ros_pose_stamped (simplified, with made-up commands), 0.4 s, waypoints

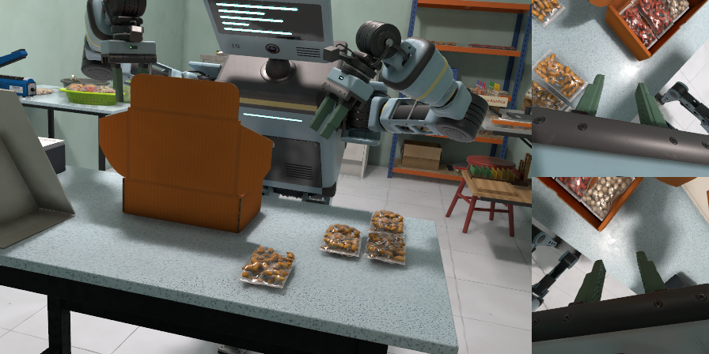R 568 -236 230, 3 9 -100, 82 -57 -3, 45. L 564 199 211, 17 -43 -89, -81 -57 12, 45. Base. Camera 1616 370 382, -93 -25 -26, -28 96 8
right_pose: {position: {x: 0.5682, y: -0.2365, z: 0.2300}, orientation: {x: -0.885, y: -0.463, z: -0.034, w: 0.035}}
right_gripper: {position: 0.0446}
left_pose: {position: {x: 0.5640, y: 0.1991, z: 0.2106}, orientation: {x: 0.868, y: -0.436, z: 0.177, w: 0.157}}
left_gripper: {position: 0.0446}
base: {forward: 0.0000, left: 0.0000, turn_left: 0.000}

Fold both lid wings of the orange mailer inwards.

right_pose: {position: {x: 0.6382, y: -0.2266, z: 0.2600}, orientation: {x: -0.757, y: -0.651, z: -0.032, w: 0.043}}
right_gripper: {position: 0.0425}
left_pose: {position: {x: 0.6356, y: 0.1677, z: 0.2306}, orientation: {x: 0.726, y: -0.610, z: 0.227, w: 0.221}}
left_gripper: {position: 0.0424}
base: {forward: 0.0002, left: -0.0002, turn_left: 0.000}
